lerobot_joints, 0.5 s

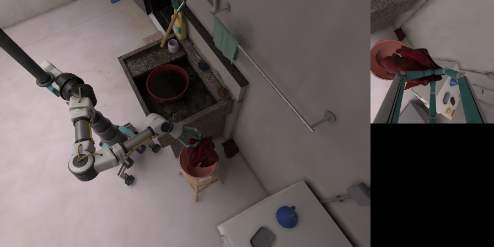R joints 75 132 -86 118 -121 51 -86, 246 -742 1082, 38 -56 -73, -15 -82 55, 7, tips 0 -4 198, 6 6 199, -13 10 197. Torso joints 450. Base. Camera -89 -1029 2230, 29 32 -90, 60 -79 -9
{"j1.pos": 75.2, "j2.pos": 131.6, "j3.pos": -85.6, "j4.pos": 118.2, "j5.pos": -121.2, "j6.pos": 50.9, "j7.pos": -85.7, "grip.pos": 4, "thumb_x.pos": 0.0, "thumb_y.pos": -3.9, "thumb_z.pos": 197.5, "index_x.pos": 6.0, "index_y.pos": 6.4, "index_z.pos": 199.3, "middle_x.pos": -13.2, "middle_y.pos": 9.6, "middle_z.pos": 197.3, "t1.pos": 450.2, "forward.pos": 0.0, "left.pos": 0.0, "turn_left.pos": 0.0}

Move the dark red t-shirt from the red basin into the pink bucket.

{"j1.pos": 75.3, "j2.pos": 123.8, "j3.pos": -95.7, "j4.pos": 113.9, "j5.pos": -124.5, "j6.pos": 50.2, "j7.pos": -78.4, "grip.pos": 36, "thumb_x.pos": 0.0, "thumb_y.pos": 32.4, "thumb_z.pos": 177.7, "index_x.pos": -42.1, "index_y.pos": -23.9, "index_z.pos": 165.3, "middle_x.pos": 28.3, "middle_y.pos": -16.4, "middle_z.pos": 172.5, "t1.pos": 450.6, "forward.pos": 0.0, "left.pos": 0.0, "turn_left.pos": 0.0}
